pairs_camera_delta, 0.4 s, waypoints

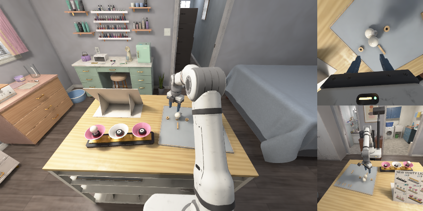R 113 18 852, 0 78 63, 76 41 -51, 57. Base. Camera 1514, 0 -78 -63

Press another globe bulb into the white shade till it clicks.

position x=+34 y=+13 z=+26 rotation rx=+0.0 ry=+2.7 rz=+2.1 | base forward=+0 left=+0 turn_left=+0.0
